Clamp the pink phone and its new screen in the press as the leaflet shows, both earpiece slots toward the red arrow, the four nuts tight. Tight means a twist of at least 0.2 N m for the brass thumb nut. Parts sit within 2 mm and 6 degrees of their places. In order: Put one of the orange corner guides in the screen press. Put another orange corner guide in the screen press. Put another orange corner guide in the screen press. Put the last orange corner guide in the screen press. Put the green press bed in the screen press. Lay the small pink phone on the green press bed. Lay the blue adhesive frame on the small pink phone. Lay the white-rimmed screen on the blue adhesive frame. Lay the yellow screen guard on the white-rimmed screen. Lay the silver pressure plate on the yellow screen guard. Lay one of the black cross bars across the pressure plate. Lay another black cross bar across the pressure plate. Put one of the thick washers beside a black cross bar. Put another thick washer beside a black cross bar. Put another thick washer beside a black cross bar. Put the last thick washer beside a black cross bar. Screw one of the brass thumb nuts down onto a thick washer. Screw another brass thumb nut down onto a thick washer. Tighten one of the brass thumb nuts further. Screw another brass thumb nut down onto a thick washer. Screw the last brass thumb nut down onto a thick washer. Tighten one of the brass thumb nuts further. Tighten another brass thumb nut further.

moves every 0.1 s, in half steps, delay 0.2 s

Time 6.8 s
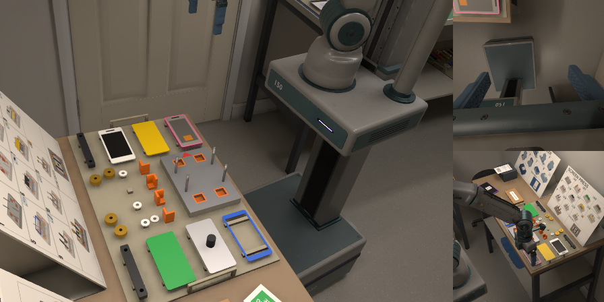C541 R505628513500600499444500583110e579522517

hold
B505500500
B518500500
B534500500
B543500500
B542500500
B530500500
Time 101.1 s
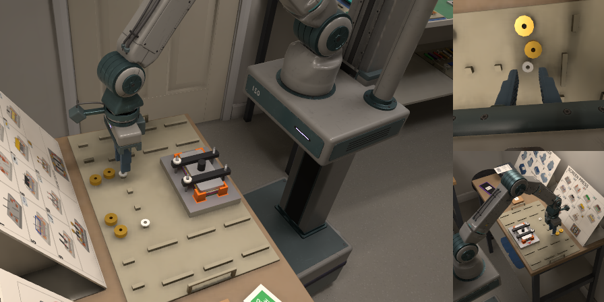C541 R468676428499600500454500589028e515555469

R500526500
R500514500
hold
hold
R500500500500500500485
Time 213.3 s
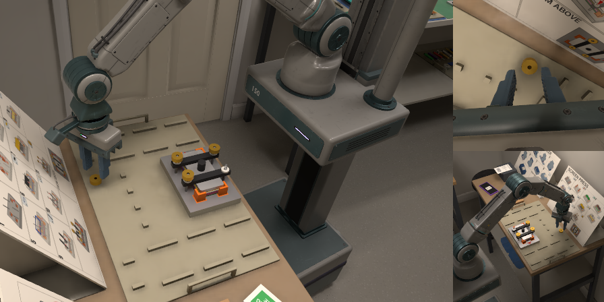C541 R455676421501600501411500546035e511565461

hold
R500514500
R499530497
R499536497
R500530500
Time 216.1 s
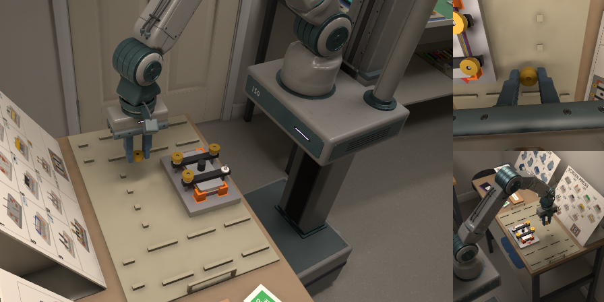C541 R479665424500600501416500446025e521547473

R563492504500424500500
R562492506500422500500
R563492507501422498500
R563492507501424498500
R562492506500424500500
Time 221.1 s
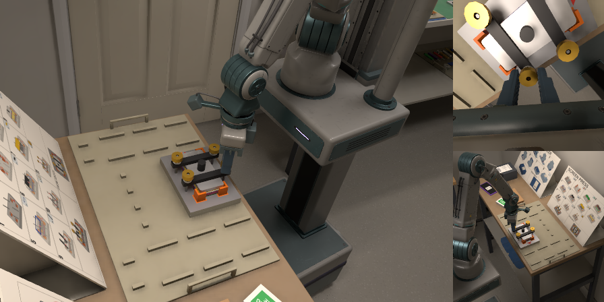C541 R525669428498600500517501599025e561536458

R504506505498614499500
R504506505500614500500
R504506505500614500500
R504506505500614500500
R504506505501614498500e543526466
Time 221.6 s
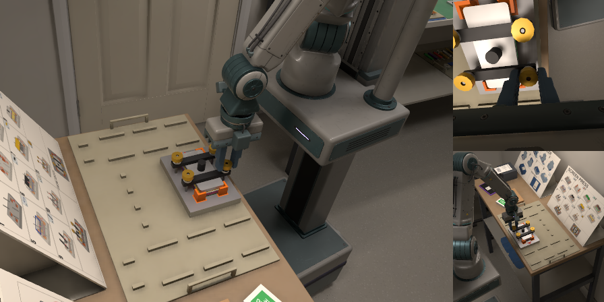C541 R525669428499600499594502534025e570539452

R504506505501606498500
R504506505500566500500
R504506505500526500500
hold
R504506505503500499500
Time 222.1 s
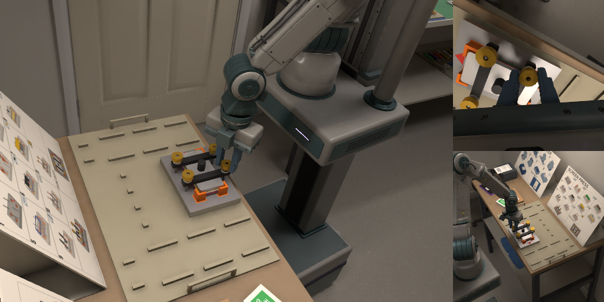C541 R525668428499600499585501447025e579543446

hold
hold
R502504504501488498510
R501504503501472498507
R498502499503438499500
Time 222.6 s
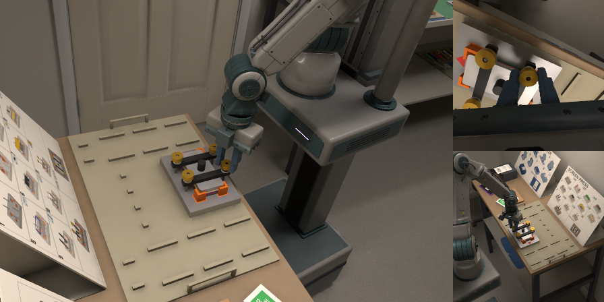C541 R525669428498600499584501445025e579543446

R498498499503406499500
R500498500501392498500
R500500500500390500500
R498500499500390500500
R500500500500390500500
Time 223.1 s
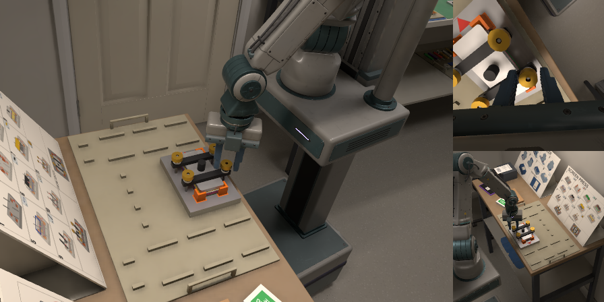C541 R525669429499600500600501507032e573540450

R500498500501390498500
R500498500501390498500
R498500499500390500500
R499500502500390500500
R500500500501390498500
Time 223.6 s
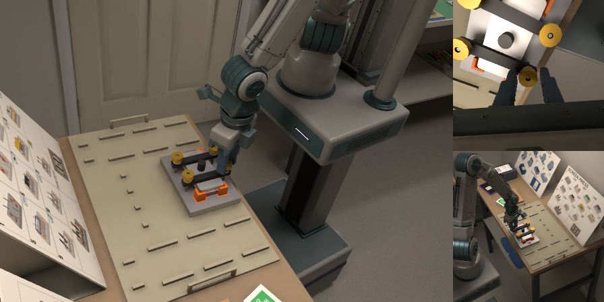C541 R525669428499600500545500589032e564537456

R500500500501390498500
R500500500500390500500
R500500500500390500500
R500500500500390500500
R500500500502390501500
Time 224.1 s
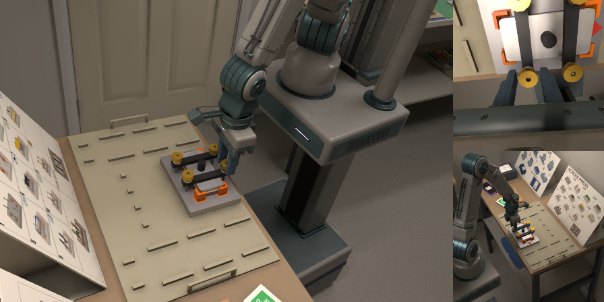C541 R525669428499600500447500585032e555535462

R499498502502390501500
R500498500500390500500e477498516
R498500499500390500500
R500500500502390501500
R500500500502390501500
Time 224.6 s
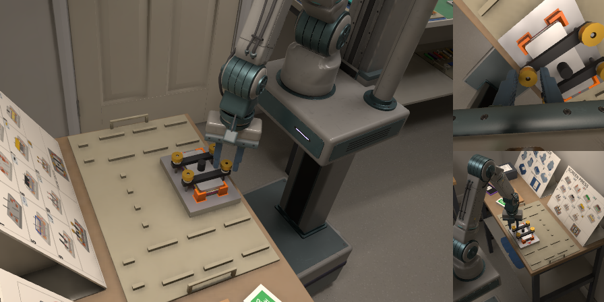C541 R525669428499600500400499497032e548535467

R499500502501390498500
R499500502501390498500
R498500499500390500500
R500498500499390502500
R500498500500390500500
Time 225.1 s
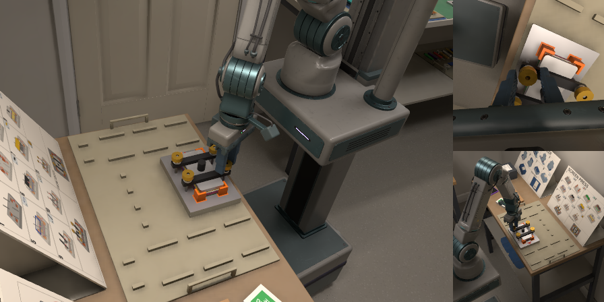C541 R525669429499600500451500413032e540536472

R500500500502390501500
R498500499502398501500
R500500500500436500500
R500500500498484499468
R500500500498542499500
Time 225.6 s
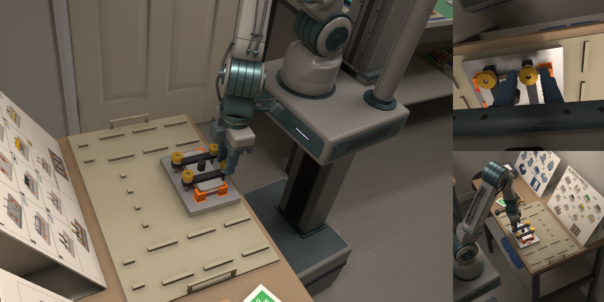C541 R525669428499600501548501413032e532538477

R500500500500588500500
R502500501500610500500
R502500501500612500500e540490474
R500500500500612500500
R501500498500612500500
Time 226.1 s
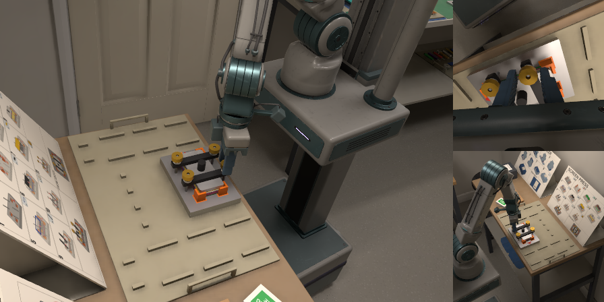C541 R525669428499600500507500400027e535537475

R501500498498612499500
R499500497498612499500
R499502497500612500500
R499502497499612502500
R499502497499612502500
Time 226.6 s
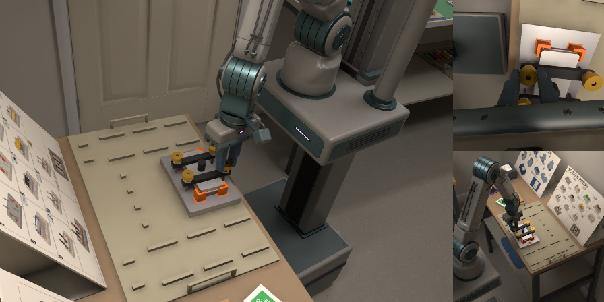C541 R525669429499600500417500445023e544535470

R499502497497612501500
R498502499497612501500
R498502499499610502500
R498502499500610500500
R498502499500612500500
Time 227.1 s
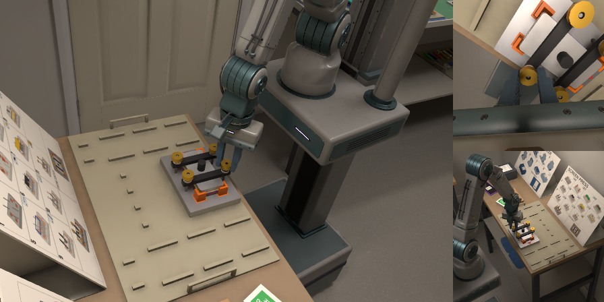C541 R525669429499600500411499545023e552535465

R498502499499612502500
R497502501499612502500
R497502501499612502500
R497502501499612502500e535508473
R497502501499612502500
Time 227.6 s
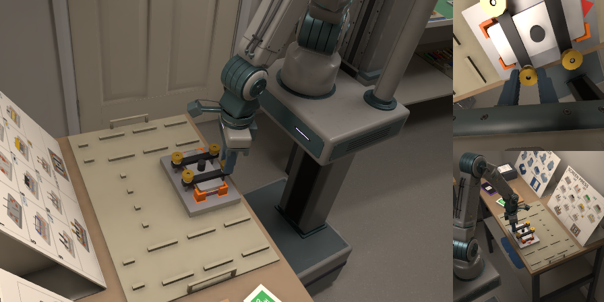C541 R525669428499600500493500600023e559536459

R497502501499612502500
R498502503499612502500
R498502503499612502500
R498502503499612502500
R499502504499612502500
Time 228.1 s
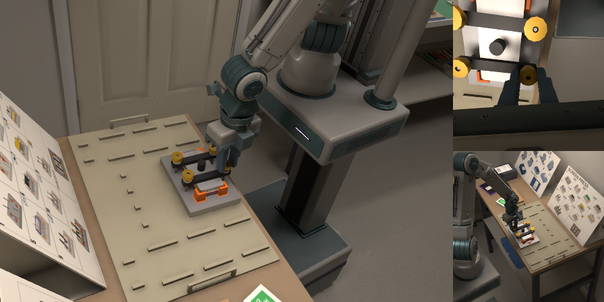C541 R525669428500600500583500556023e568538453

R499502504501612503500
R499502504502604501500
R499502504502566501500
R501502503502524501500
hold
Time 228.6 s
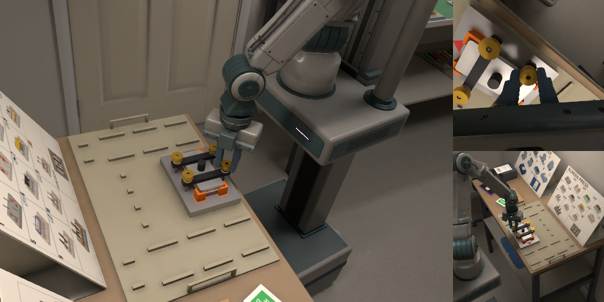C541 R525669428499600499591500458023e577543446

hold
R501504503500488500510
R501504503500470500509
R501504503502438501500
R499500502502406501500
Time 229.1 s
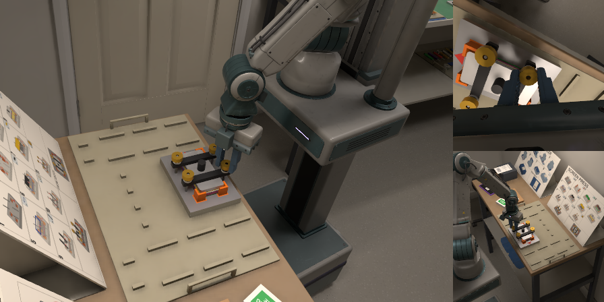C541 R525669428499600499587500451027e578543446

R500498500501392498500
R500498500501390498500
R500500500500390500500
R500500500500390500500
R500500500500390500500
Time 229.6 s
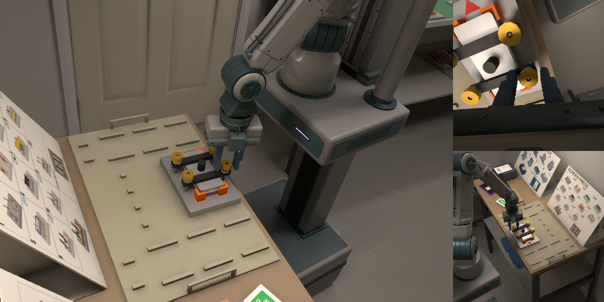C541 R525669428499600500595501530032e570539451

R500500500500390500500
R500498500500390500500e475494519
R499498502501392498500
R499500502503392499500
R498500499500390500500
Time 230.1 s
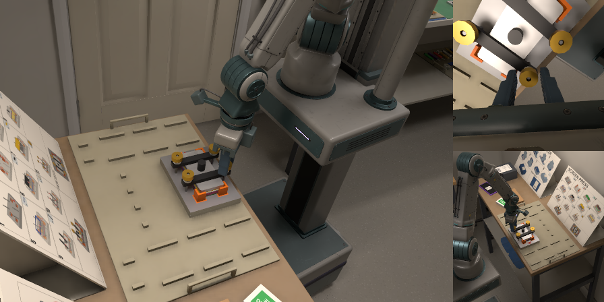C541 R525669428499600499523501597032e562536457

R500500500500390500500
R500500500500390500500
R500500500502390501500
R500498500502390501500
R500498500501390498500
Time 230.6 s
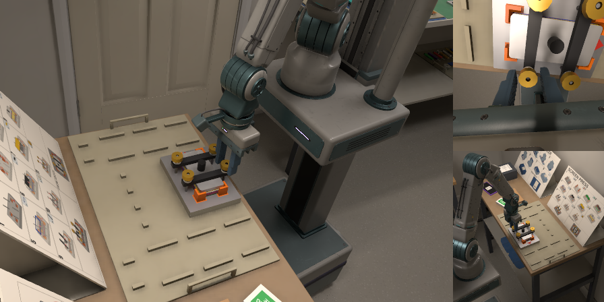C541 R525669428499600500429500570032e554535462

R499500502501392498500
R499500502500392500500
R500500500500390500500
R500500500500390500500
R498500499502390501500
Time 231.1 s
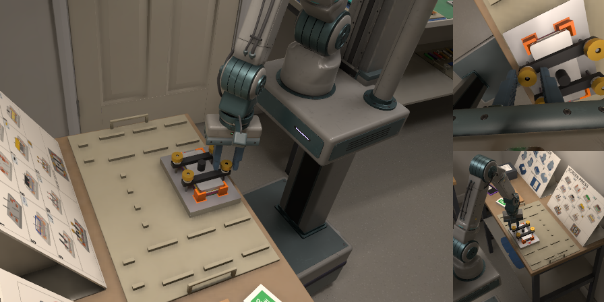C541 R525669428499600500403499475032e546535468

R500500500502390501500
R500498500500392500500
R500498500500392500500
R500500500500390500500e476506517
R498500499500390500500
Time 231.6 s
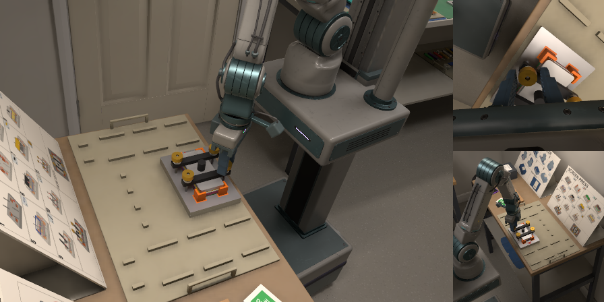C541 R525669428499600500471500404032e538536473

R498500499500390500500
R497498501500392500500
R500500500501398503500
R500500500499436502500
R500500500500484500468
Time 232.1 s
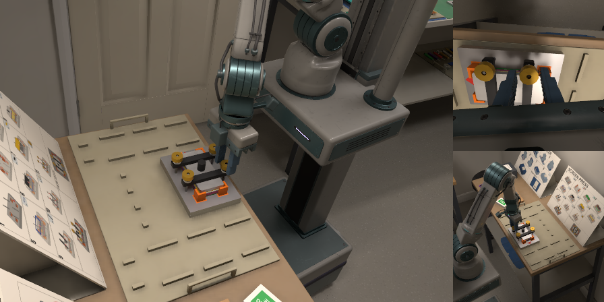C541 R525669428499600500567500426032e530539479

R500500500501544498500
R503500499498590499500
R499500502498610499500
R501500503500612500500
R502502501500612500500
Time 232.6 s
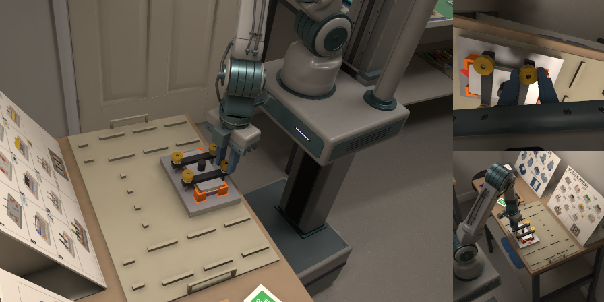C541 R525669428499600500564500423023e531538478

R502502501498612499500
R503502499498612499500
R501502498498612499500
R501502498498612499500
R502502497498612499500
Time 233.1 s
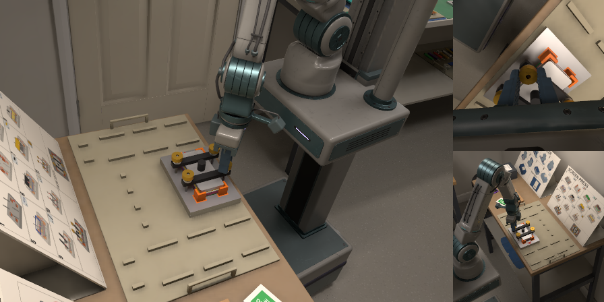C541 R525669429499600500465500406023e539536473

R501502496498612499500
R501502496498612499500
R501502496497612501500
R499502494497612501500
R498502496497612501500e531502475
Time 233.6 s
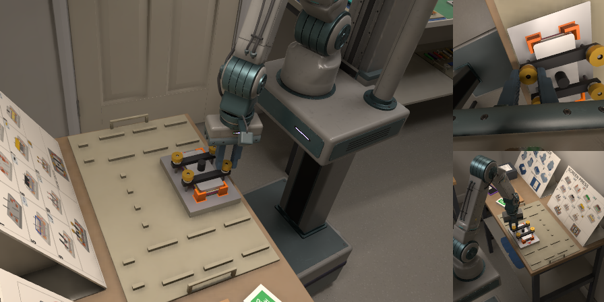C541 R525669429499600501401499484023e547535468

R498502496497612501500
R496502495499612502500
R495502497499612502500
R495502497499612502500
R494502498499612502500
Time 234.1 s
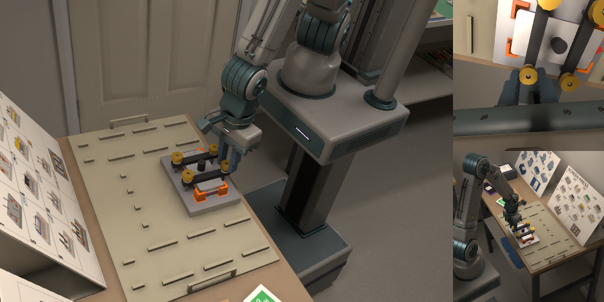C541 R525669429500600501436499577023e555535462

R496504499498612503500
R496504499499612502500
R494504501499612502500
R496504502501612503500
R496504502501612503500
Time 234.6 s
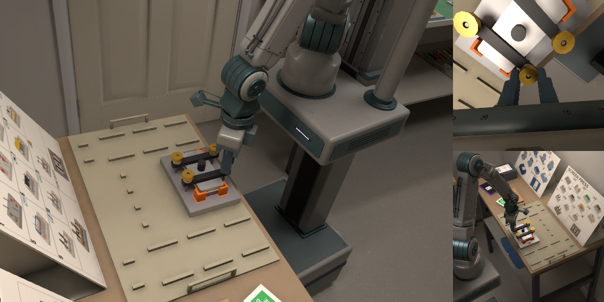C541 R525669428500600500535500594023e563537457

R497504505499612502500
R497504505499612502500
R498504506502612501500
R498504506502612501500
R500504507502606501500e543526469
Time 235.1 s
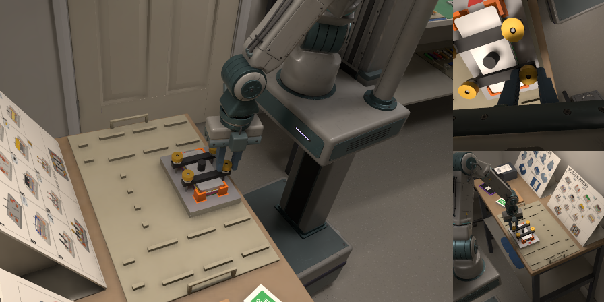C541 R525669428500600499599501517023e571539451

R501504506502566501500
R501504506502524501500
hold
hold
R503504507503486499510
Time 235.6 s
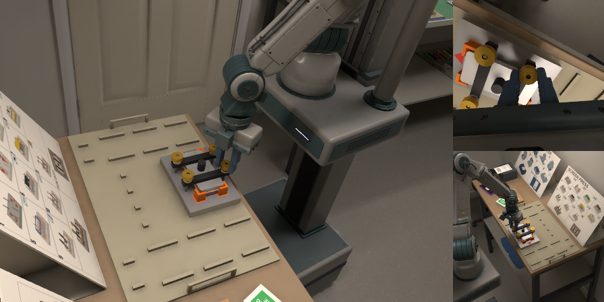C541 R524669428499600499585500448023e579544446

R503504507503470499509
R501502503500436500500
R500500500500406500500
R498500499500392500500
R498500499500390500500
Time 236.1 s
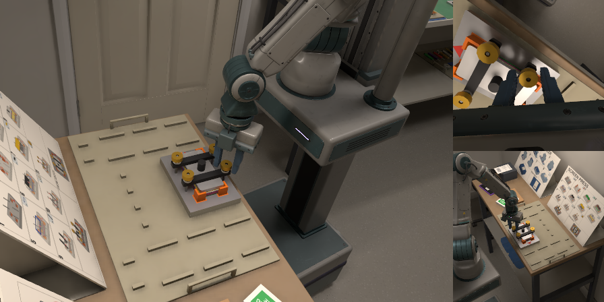C541 R525669428499600500595501470032e576542447

R500500500501390498500
R501500503503390499500
R500498500500390500500
R500498500500390500500
R498500499500390500500
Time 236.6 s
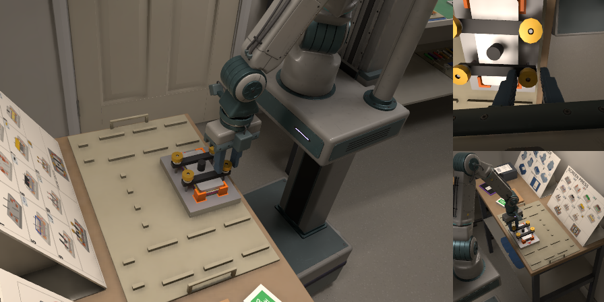C541 R525669428499600500575501566032e567538454

R500500500501390498500
R500500500501390498500
R500500500500390500500
R500500500500390500500
R500498500500390500500
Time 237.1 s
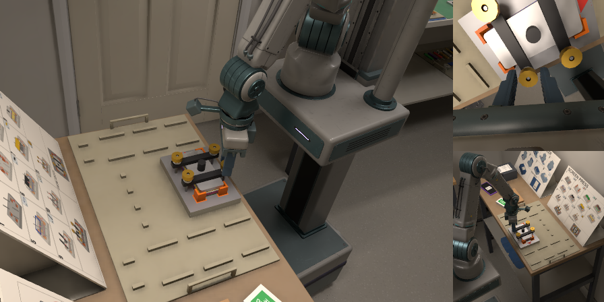C541 R525669428499600500482500598032e558536460

R499498502500392500500
R499500502502392501500
R500500500502390501500
R500500500500390500500
R500500500500390500500e475500515
